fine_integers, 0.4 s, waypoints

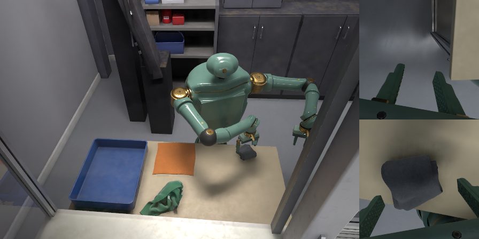R 310 105 87, -2 -1 -100, 11 -99 0, 110. L 422 381 141, 2 0 -100, -60 -80 -2, 44. Base. Camera 1244 -518 1334, -71 16 -68, 26 96 -4
30974,10450,8693,31317,1675,-246,10979,42163,38104,14070,-29730,9827,-283,4387,0,0,0

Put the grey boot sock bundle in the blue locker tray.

30287,11935,7975,31398,1562,-215,10979,42406,39214,14255,-29805,9842,-294,4387,13,-14,2
